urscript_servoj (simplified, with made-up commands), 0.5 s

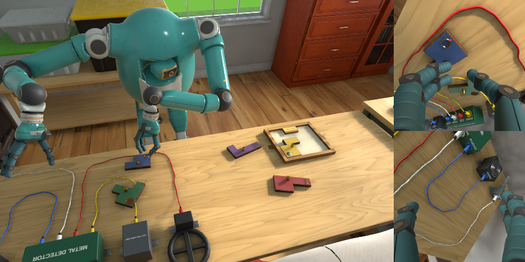R joints 28 81 1 115 54 -82 70, 519 -476 908, 51 -25 -82, 63 -54 55, 126, tips 0 -75 146, 12 74 147, -12 74 147. L joints 76 16 -54 103 -137 96 128, 433 -108 803, 24 -24 -94, 71 70 1, 23, tips 0 21 146, 12 -20 146, -12 -19 147. Torso joints 418. Base. Camera 1146 -74 1537, -72 18 -67, 23 97 1
right: servoj([0.4939, 1.4112, 0.0235, 2.0007, 0.9449, -1.4227, 1.2200])
right: rq_move(0)
right: set_thumb([0.000, -0.075, 0.146])
right: set_index([0.012, 0.074, 0.147])
right: set_middle([-0.012, 0.074, 0.147])
left: servoj([1.3179, 0.2850, -0.9475, 1.8050, -2.3974, 1.6782, 2.2425])
left: rq_move(208)
left: set_thumb([0.000, 0.021, 0.146])
left: set_index([0.012, -0.020, 0.146])
left: set_middle([-0.012, -0.019, 0.147])
set_torso([0.418])
set_base([0.000, 0.000, 0.0000])

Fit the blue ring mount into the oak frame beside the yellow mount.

right: servoj([0.4919, 1.4112, 0.0262, 2.0013, 0.9457, -1.4210, 1.2195])
left: servoj([1.4165, 0.1247, -0.9758, 1.5323, -2.3249, 1.6863, 2.1637])
left: rq_move(207)
left: set_thumb([0.000, 0.022, 0.146])
left: set_index([0.012, -0.021, 0.147])
